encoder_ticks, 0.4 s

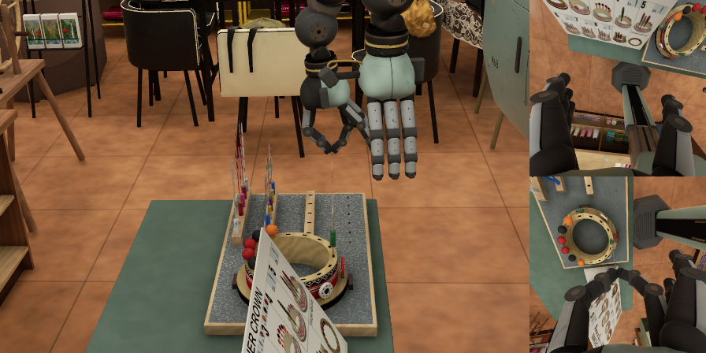R joints 121 24 -113 116 -67 26 8, 429 -83 1128, -11 1 -99, -99 11 11, 0, tips 0 -9 144, 23 78 145, 0 5 146, -23 79 145. L joints 151 44 -121 131 -75 40 -100, 387 215 1258, 0 0 -100, 0 -100 0, 126, tips 0 76 145, 23 -74 147, 0 -74 147, -23 -74 147. Torso joints 847. Base. Camera 589 1218 1727, -2 -89 -45, -100 5 -5
3422,2320,757,3373,1280,2349,2135,0,0,-9,144,23,78,145,0,5,146,-23,79,145,3762,2553,673,3533,1197,2509,911,126,0,76,145,23,-74,147,0,-74,147,-23,-74,147,847,0,0,2048

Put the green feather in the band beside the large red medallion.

3413,2317,748,3373,1289,2336,2137,0,0,14,131,23,78,145,0,-30,121,-23,78,145,3762,2553,672,3533,1197,2508,910,126,0,76,145,23,-74,147,0,-74,147,-23,-74,147,847,0,0,2048
